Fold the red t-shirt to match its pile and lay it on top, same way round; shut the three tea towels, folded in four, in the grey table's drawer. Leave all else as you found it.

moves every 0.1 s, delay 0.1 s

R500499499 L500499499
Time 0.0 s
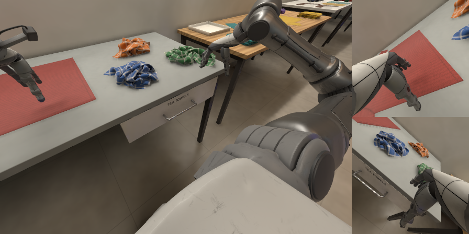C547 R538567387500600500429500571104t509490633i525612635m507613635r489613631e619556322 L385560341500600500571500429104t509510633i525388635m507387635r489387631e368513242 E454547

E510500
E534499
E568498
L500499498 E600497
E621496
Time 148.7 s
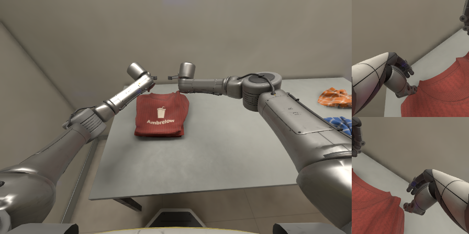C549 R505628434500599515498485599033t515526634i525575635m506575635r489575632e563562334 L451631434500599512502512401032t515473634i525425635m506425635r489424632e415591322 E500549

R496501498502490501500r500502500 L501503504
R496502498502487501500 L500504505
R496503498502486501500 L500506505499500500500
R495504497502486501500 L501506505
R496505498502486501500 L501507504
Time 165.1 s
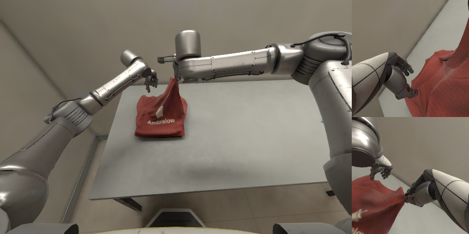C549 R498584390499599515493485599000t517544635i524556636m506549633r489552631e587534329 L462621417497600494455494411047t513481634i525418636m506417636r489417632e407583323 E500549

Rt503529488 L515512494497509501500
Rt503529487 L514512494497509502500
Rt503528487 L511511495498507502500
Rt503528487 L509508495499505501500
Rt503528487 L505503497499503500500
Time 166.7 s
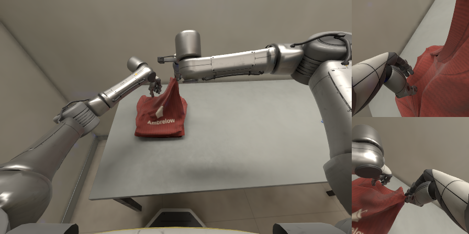C549 R498584390499599515493485599000t517544635i524556636m506549633r489552631e587534329 L463630417495599489456488411038t514475634i525422635m506421635r489420632e411585324 E500549

Rt503528487 L493506501500489500500
Rt503528487 L495507500500491501500
Rt503529488 L498508500500493501500
Rt503529488 L500509499500496501500e505501501
Rt503529488 L500510499
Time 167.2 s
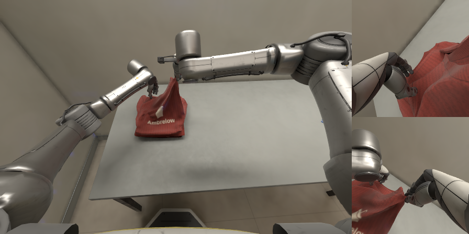C549 R498584390499599515493485599000t517544635i524556636m506549633r489552631e587535329 L460635419497599488472487405040t514477634i525421635m506421635r489420632e412588323 E500549

Rt503528487 L500511499500500500500
Rt503528487 L501512498499500500500
Rt503528487 L501510498
Rt503529488 L500507499
Rt503529488 L500503499
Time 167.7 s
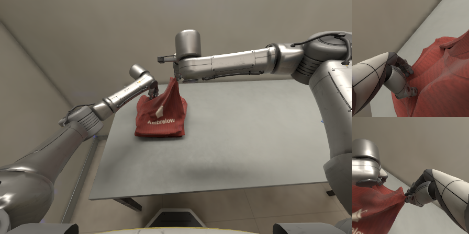C549 R498583390499599515493485599000t517544635i524556636m506549633r489552631e587534329 L460641419496599486472486405040t514477634i525421635m506421635r489420632e413589323 E500549

Rt503529488
Rt503528487
Rt503528487
Rt503528487
Rt503528488 L500499498t500497500i500503500m500502500r500504500
Rt503529488 L500499497t501496500i500504500m500504500r500506500
Rt503529488 L499500496t501496500i500504500r500506500
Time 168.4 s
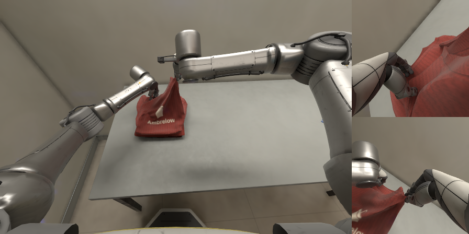C549 R498583390499599515493485599000t517544635i524556636m506549633r489552631e587534329 L460641418496599487472486405037t514476634i525423635m506422635r489422632e413589322 E500549

Rt503529487 L499500496t501497500i500504500m500504500r500506500
Rt503528487 L499500496t500497500i500504500m500504500r500506500
Rt503528487 L500500496t500497500i500504500m500504500r500506500
Rt503528487 L500500496t500497500i500504500m500504500r500506500
Rt503529488 L500499496t501497500i500504500m500504500r500506500
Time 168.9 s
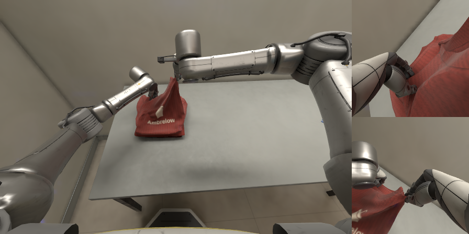C549 R498583390499599515493485599000t517544635i524556636m506549633r489552631e587534329 L459642417496599487472486405027t515471634i525429635m506428635r489431632e412590322 E500549

Rt503529488 L499499496t501497500i500505500m500504500r500506499
Rt503529488 Lt501496500i500505500m500504500r500506499
Rt503528487 L500500497i500505500m500504500r500506500
Rt503528487 L500500496t501496500i500505500m500504500
Rt503528487 L499500496t501496500i500505500m500504500r500505500
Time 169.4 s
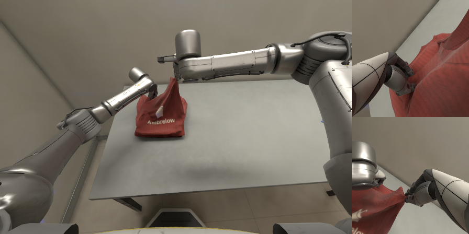C549 R498583390499599515493485599000t517544635i524556636m506549633r489552631e587534329 L459642416496599487472486405015t516467634i525436635m506434635r489441631e411591321 E500549

Rt503528488 L499500496i500505500m500504500r500506500
Rt503529488 L499500496t501496500i500505500m500504500r500505500
Rt503529488 Li500506500m500504501
Rt503529487 L500499497t501496500i500506499m500504500
Rt503528487 Lt501496500i500506498m500505500
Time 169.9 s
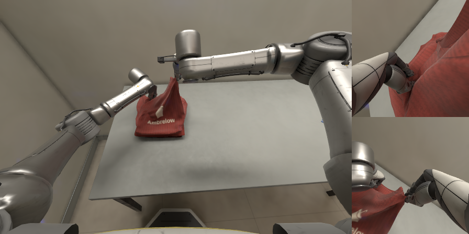C549 R498583390499599515493485599000t517544635i524556636m506549633r489552631e587534329 L459643415496599487472486405003t517462634i525444636m506441636r489448632e410592320 E500549

Rt503528487 Lt501495500m500506500
Rt503528487 Lt500497500m500506500
Rt503529488 Lt501493498i498503499m500502498
Rt503529488 Lt502482494i497509497m500505497
Rt503529488 Lt503473489i496514494m500508495
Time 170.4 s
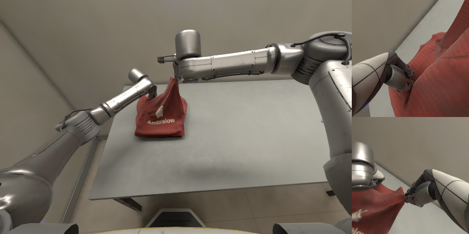C549 R498583390499599515493485599000t517544635i524556636m506549633r489552631e587534329 L459643415496599487472486405000t517461635i526445636m506445636r489448632e409592320 E500549

Rt503528487 Lt503471488i495517493
Rt503528487 Lt503471488
Rt503528487 Lt503472489i493514494
Rt503528488 Lt503471488m498510495
Rt503529488 Lt503472488
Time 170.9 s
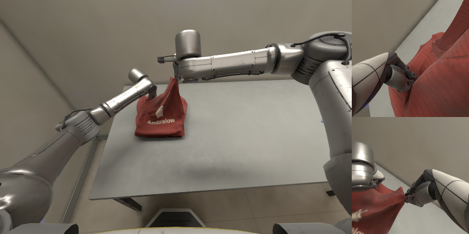C549 R498583390499599515493485599000t517544635i524556636m506549633r489552631e587534330 L459643415496599487472486405000t517459635i527448635m508444636r489448632e409592320 E500549

Rt503529488 Lt503472489i497517493
Rt503529488 Lt503472489
Rt503528487 Lt503472488
Rt503528487 Lt503472488
Rt503528487 L500498498t503472488
Rt503528488 L500494498500499500500t503472488
Rt503529488 L499490497501499500500t503472488
Rt503529488 L499485495502498500500t503472488
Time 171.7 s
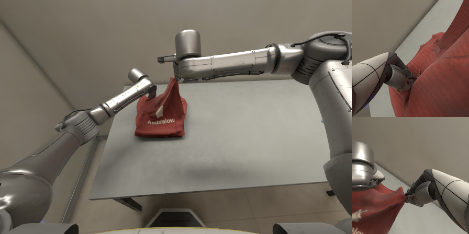C549 R498583390499599515493485599000t517544635i524556636m506549633r489552631e587534329 L458642414496599486473486405000t517459635i522445636m507446636r489448632e409592320 E500549

Rt503529487 L498482494502498499500t503472488
Rt503528487 L497482493502498499500t503472488
Rt503528487 L496483493501498500500t503472488
R500499499t503528487 L496484493501497500500t503472488
Rt503529488 L496484493502497499500t503472488
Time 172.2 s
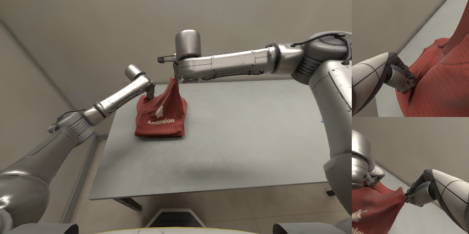C549 R498583390499599515493485599000t517544635i524556636m506549633r489552631e587534330 L457633412497599490477490403000t517459635i522445636m507446636r489448632e403591318 E500549

Rt503529488 L495485492503497500500t503472488
Rt503529488 L494485491503496500500t503472488
Rt503528487 L494486491502496500500t503472488
Rt503528487 L492486491502496500500t503472488
Rt503528487 L491487491503496500500t503472488
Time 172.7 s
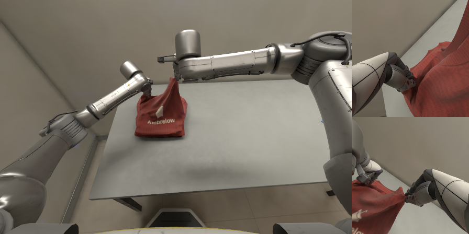C549 R498583390499599515493485599000t517544635i524556636m506549633r489552631e587534330 L454625408499600495483495402000t517459635i522445636m507446636r489448632e398592315 E500549

Rt503528488 L491487491503496499500t503472488
Rt503529488 L490487491502497499500t503472488
Rt503529488 L489487490502497500500t503472488e488497494
Rt503529488 L488489489503496500500t503472488
Rt503528487 L488489489503496500500t503472488
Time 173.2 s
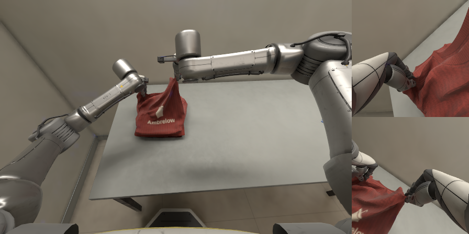C549 R498584391499599515493485599000t517544635i524556636m506549633r489552631e587534330 L448619404500600500490500400000t517459635i522445636m507446636r489448632e391593311 E500549

Rt503528487 L487489489502496500500t503472488
Rt503528487 L487490490502497500500t503472488
Rt503528488 L490492491502497500500t503472488
Rt503529488 L493495493t503472488
Rt503529488 Lt503472488
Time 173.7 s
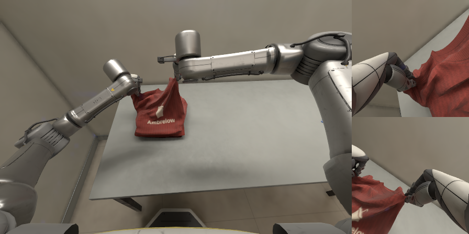C549 R498584391499599515493485599000t517544635i524556636m506549633r489552631e587535330 L442615399500600505496505400000t517459635i522445636m507446636r489448632e385593307 E500549

Rt503529488 Lt503472488
Rt503528487 Lt503472488
Rt503528487 Lt503472488
Rt503528487 Lt503472488
Rt503528488 Lt503472488
Rt503529488 Lt503472488
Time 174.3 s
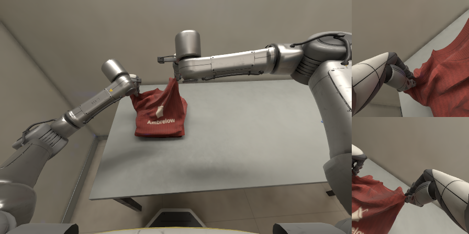C549 R498584391499599515493485599000t517544635i524556636m506549633r489552631e587535330 L441615399500600505497505400000t517459635i522445636m507446636r489448632e385593307 E500549

Rt503529488 Lt503472488
R501499498t503528488 L499497498t503472488
R501499497501501500500t503528487 L496493496501499500500t503472488
R502500495t503528487 L492489492t503472488
R502501492501501500500t503528487 L487484488502499500500t503472488
R502502490501501500500t503528488 L484481486503499500500t503472488
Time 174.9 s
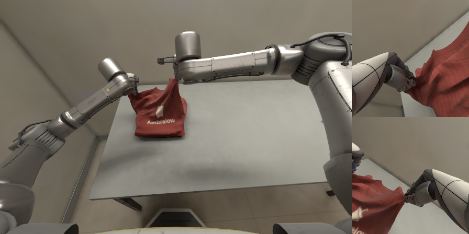C549 R499584389499599516494484599000t517544635i524556636m506549633r489552631e587535329 L439612397500600506498506400000t517459635i522445636m507446636r489448632e384593305 E500549

R503503488501501500500t503529488e503500499 L484480484t503472488
R503503488501501500500t503529488 L484481483502499500500t503472488
R503503488501501500500t503529488 L486483483502499500500t503472488
R503504487501501500500t503528487 L487486482502499500500t503472488
R504504487501501500500t503528487 L489487481502499500500t503472488
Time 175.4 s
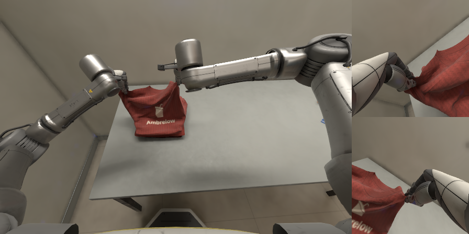C549 R500586383499598518496482598000t517544635i524556636m506549633r489552631e589536329 L430602388500599511499511401000t517459635i522445636m507446636r489448632e373590298 E500549

R503504487501501500500t503528487 L490489480502498500500t503472488
R503504486501502500500t503529488 L492492481t503472488
R503504485t503529488 L494495480502499501500t503472488
R503504484501501500500t503529488 L496497480t503472488e489499487
R503504484t503528487 L497498479502500500500t503472488
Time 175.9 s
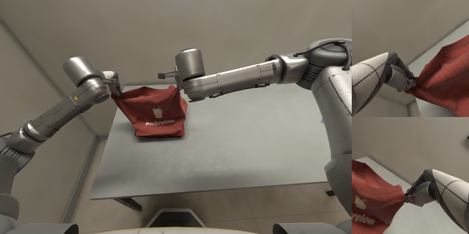C549 R501589376499598520498480598000t517544635i524556636m506549633r489552631e591538329 L425599378500599515501515401000t517459635i522445636m507446636r489448632e367590290 E500549

R503505483501500500500t503528487 L497499478502500500500t503472488
R503506482501500500500t503528487 L497500476502500500500t503472488
R503506482501500500500t503529488e500503499 L498500475502500500500t503472488
R503506481501500500500t503529488 L499500475502500500500t503472488
R503506479501500500500t503529488 L499501474502500501500t503472488
